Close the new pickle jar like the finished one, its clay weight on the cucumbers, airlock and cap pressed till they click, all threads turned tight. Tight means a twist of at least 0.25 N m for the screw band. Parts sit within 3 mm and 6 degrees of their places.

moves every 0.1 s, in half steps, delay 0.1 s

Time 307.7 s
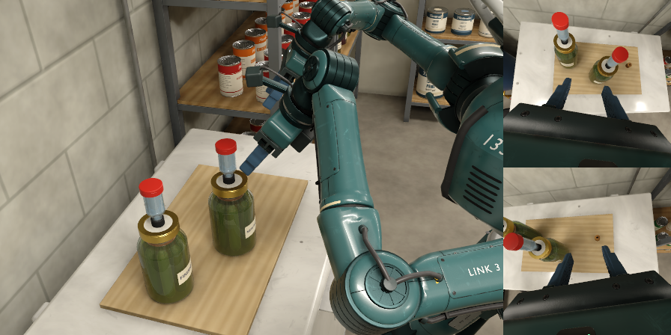C535 R501631499443582507512500599054e570609556 L494624431449582528548500587058e527617351

hold
hold
hold
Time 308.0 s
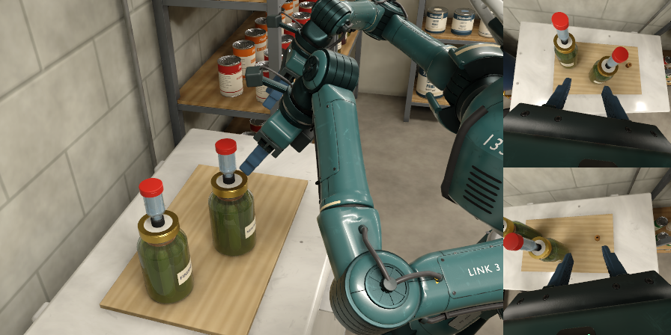C535 R501631499443582507512500599054e570609556 L494624431449582528548500587058e527617351

done
